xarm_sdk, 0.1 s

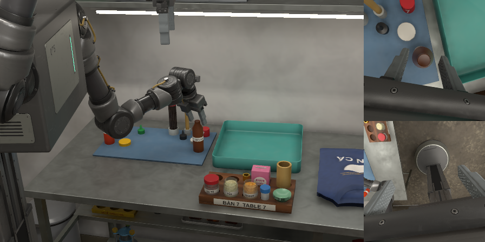R 385 32 657, 0 0 -100, 0 -100 0, 110. L 405 647 141, 22 30 -93, 81 -59 0, 53. Base. Camera 531 -1203 1004, -9 90 -42, 100 8 -5
right.set_servo_cartesian([385.0, 32.5, 656.6, 180.0, 0.0, 0.0])
right.set_gripper_position(850)
left.set_servo_cartesian([404.8, 647.3, 140.8, -180.0, -21.7, 54.1])
left.set_gripper_position(406)
base.move(0.0, 0.0, 0.0)

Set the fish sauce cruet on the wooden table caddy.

right.set_servo_cartesian([385.1, 32.8, 656.5, 180.0, 0.0, 0.0])
left.set_servo_cartesian([404.9, 647.5, 111.5, -180.0, -21.7, 54.1])
base.move(0.2, 0.0, 0.0)
